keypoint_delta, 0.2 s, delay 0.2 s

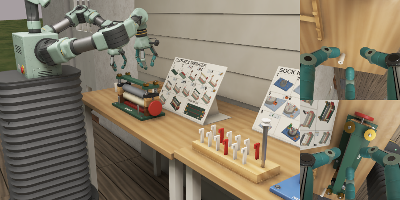R -27 298 1644, 13 99 8, -93 15 -34, 40, tips 0 -28 147, 24 14 147, -24 14 147. L -210 366 1980, 5 98 21, -41 21 -89, 41, tips 0 29 147, 25 -15 147, -25 -14 147. Base. Camera 566, -1 28 96, 100 3 0

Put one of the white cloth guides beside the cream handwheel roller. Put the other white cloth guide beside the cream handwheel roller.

R500503580484492551553499473t500499500i501500500m499501500 L470573598518499541502472548t500501500i501500500m500500500 B500500500
